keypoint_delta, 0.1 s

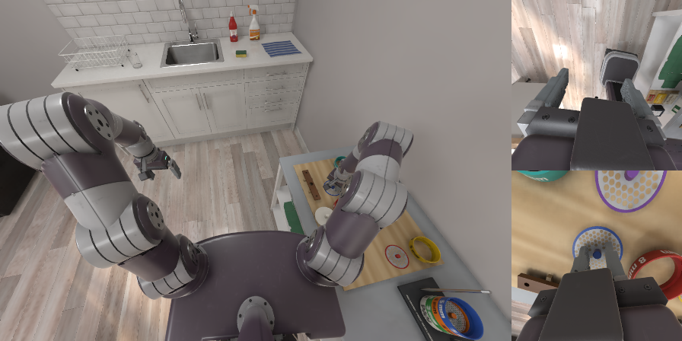R 403 776 418, 15 98 14, 68 1 -73, 30. L -357 571 355, 0 100 0, 100 0 6, 94. Base. Camera 803, 0 83 55, 100 0 0

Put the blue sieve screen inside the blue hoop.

R499501500521500478480500522 L500500500 B500500500
